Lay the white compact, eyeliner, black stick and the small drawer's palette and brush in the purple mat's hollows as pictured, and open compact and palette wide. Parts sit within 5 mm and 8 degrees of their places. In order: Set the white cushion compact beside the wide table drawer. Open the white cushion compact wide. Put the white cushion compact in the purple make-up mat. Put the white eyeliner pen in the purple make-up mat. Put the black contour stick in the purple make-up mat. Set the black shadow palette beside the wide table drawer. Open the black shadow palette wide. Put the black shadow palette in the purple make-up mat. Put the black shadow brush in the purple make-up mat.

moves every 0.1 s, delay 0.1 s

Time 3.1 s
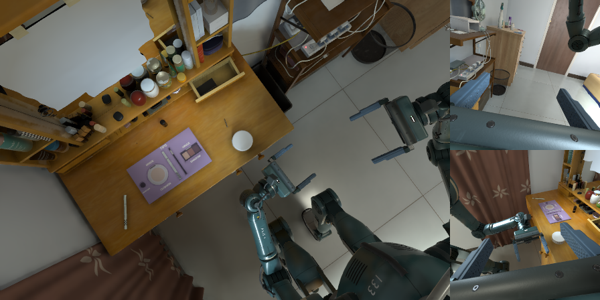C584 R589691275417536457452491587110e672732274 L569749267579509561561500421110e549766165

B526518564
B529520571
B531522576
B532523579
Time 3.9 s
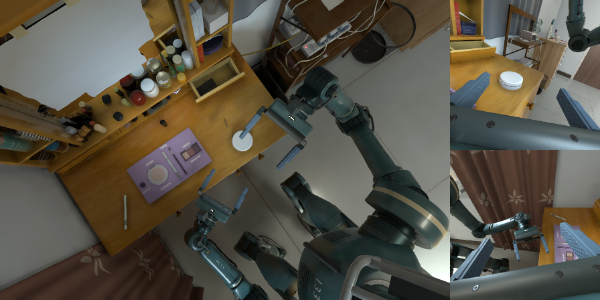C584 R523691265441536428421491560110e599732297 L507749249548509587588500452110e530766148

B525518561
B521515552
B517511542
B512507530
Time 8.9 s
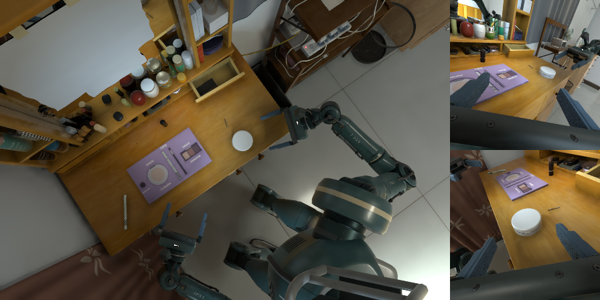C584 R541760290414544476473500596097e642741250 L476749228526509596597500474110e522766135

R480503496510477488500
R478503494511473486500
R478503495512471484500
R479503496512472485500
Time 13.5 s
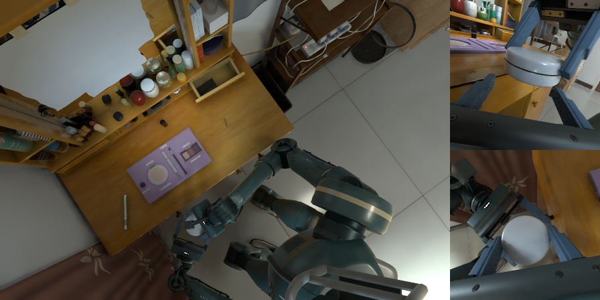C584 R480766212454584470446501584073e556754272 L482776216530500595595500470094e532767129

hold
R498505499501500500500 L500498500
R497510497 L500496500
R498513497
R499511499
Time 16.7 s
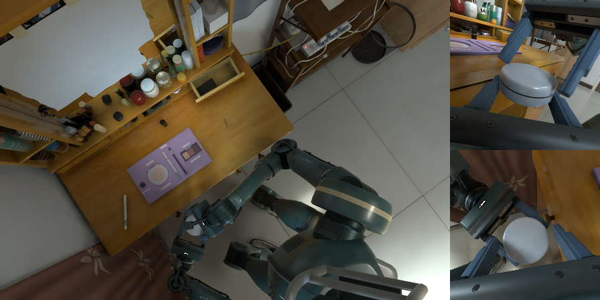C584 R479768211454584471446500584088e556754272 L482775216530500595595500470072e532767129

R514489498501525495477e489500491
R518496497501531494500e484494496
R519499497501533494481e479490497
R519501497501534494500e477489494
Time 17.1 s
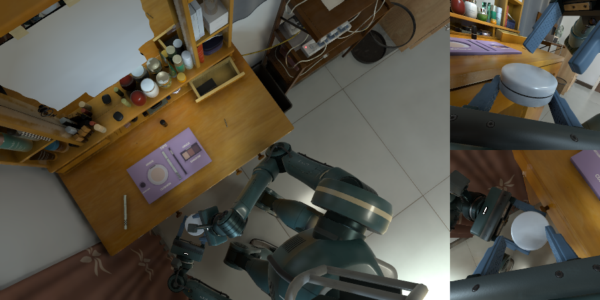C584 R484763210452587487475501597064e551753269 L482775216530500595595500470072e532767129

R516502498500530494488e478490493
R511503499500523495500e483492494
R507504500500515497486e489494497
R505505500500509498500e494495500
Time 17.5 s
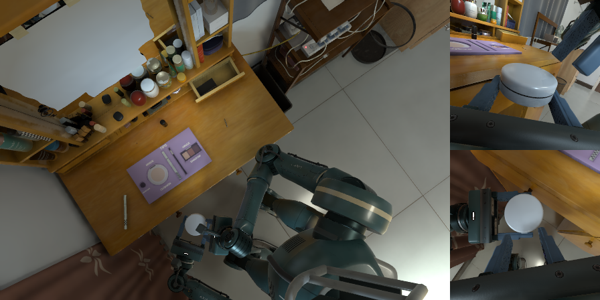C584 R491763210457590506517501599043e543749266 L482775216530500595595500470072e532767129

R503506500500505499480e497497502
R502507500500504499500e497497502
R501508500500503499480e497497502
R501508500500503499500e498497502
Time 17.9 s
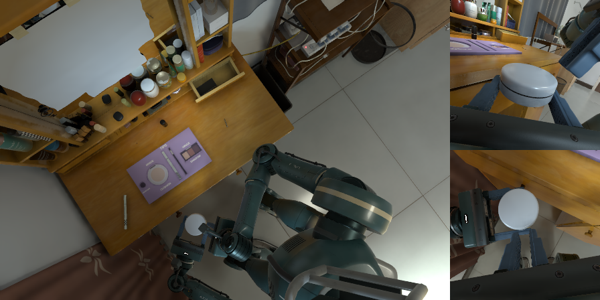C584 R493766210460591511527500596014e541747267 L482775216530500595595500470072e532767129

R501507500500503499500e499497502
hold
hold
hold
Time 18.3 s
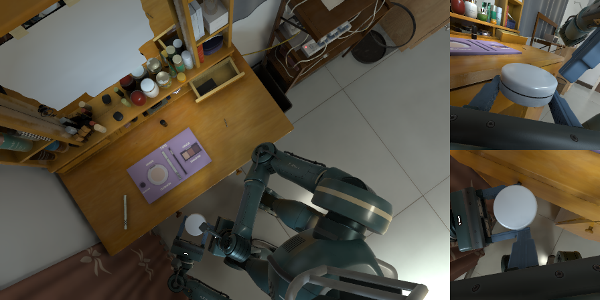C584 R493768210461591513531500595000e540746267 L482775216530500595595500470072e532767129

L499500501
L497500503
L496500504
L496500504
L496500503
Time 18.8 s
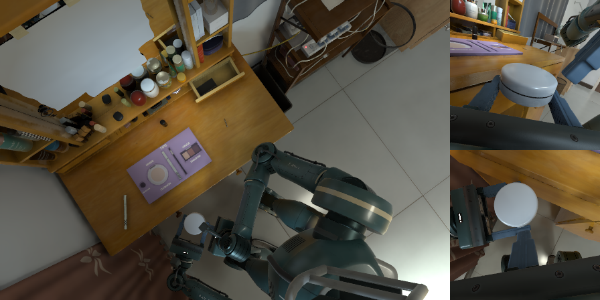C584 R493768210461591513531500595000e540746267 L481775217530500595595500470072e531767130

L495500503
L495499504
L495499504
L495500504
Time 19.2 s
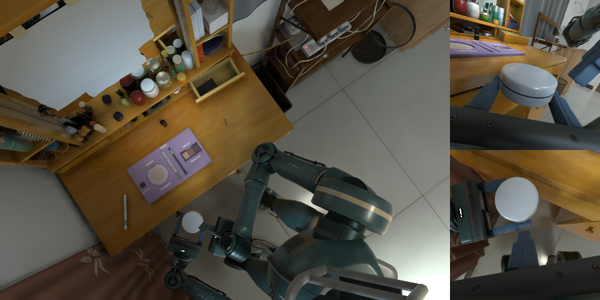C584 R493768210461591513531500595000e540746267 L479775219530500595595500470072e529767131

L495501504
L496500504
L496500503
L496500503
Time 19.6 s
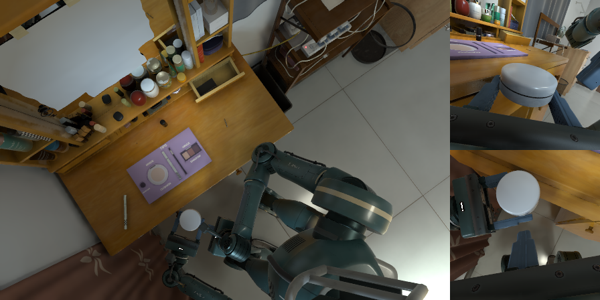C584 R493768210461591513531500595000e540746267 L477775220530500595595500470072e527767132

L495500504
L495499504
L500500500
hold
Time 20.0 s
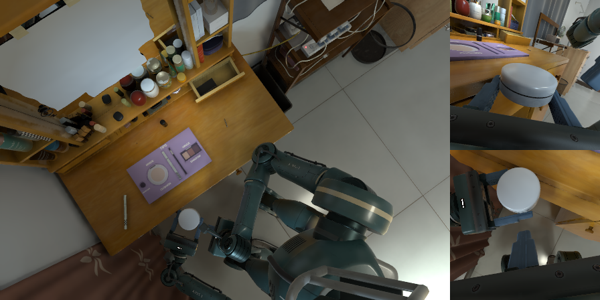C584 R493768209461591513530500595000e540746267 L477775221531500595595500469072e525766133

hold
hold
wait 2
L495499505
L490499509
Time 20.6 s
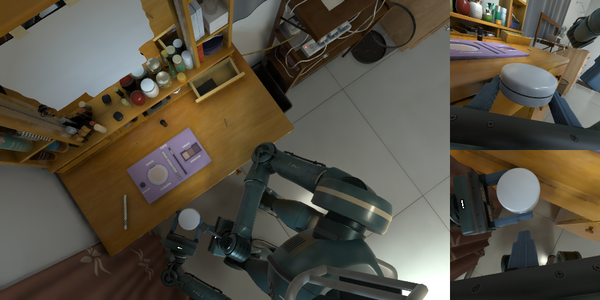C584 R493768210461591513531500595000e540746267 L477775221530500595595500470072e526767133

L489499510
hold
hold
R491506504e497494506
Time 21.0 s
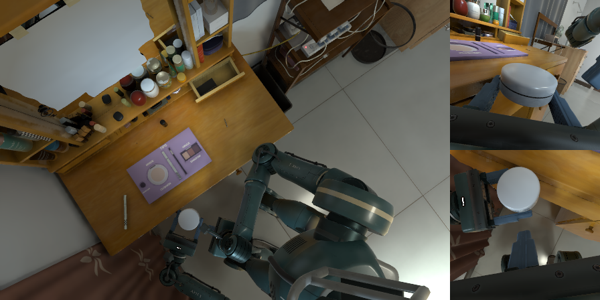C584 R493768209461591513530500595000e540746267 L476775221533500595595500467072e524766133

R484511507499501500500e493488511
R482514509499502500500e492486513
R485514508e493487511
R487510506e493488508
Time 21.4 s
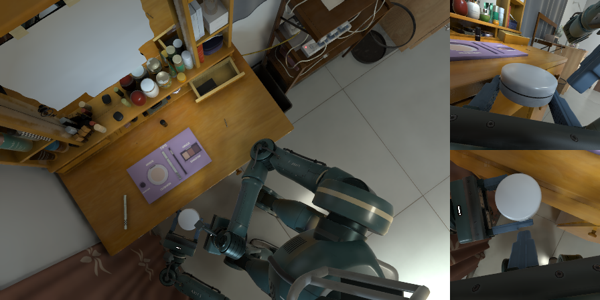C584 R488771211461591513532500595000e538742271 L476775221533500594594500467072e524766133

R487507505e493490505
R487504505e493490504
R485501506500501500500e493490504
R485501507e495492503
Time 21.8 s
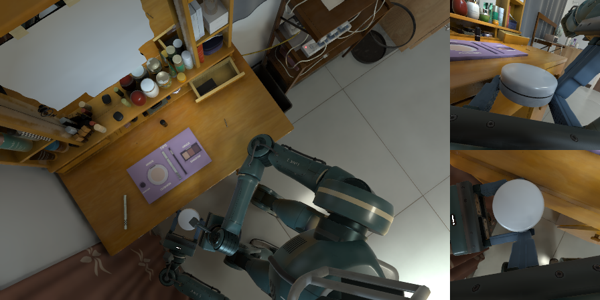C584 R485774212462592512532500595000e535738273 L476775221533500594594501467072e523766133

hold
R485499508
R485497508e495491504
R485495507e493488506
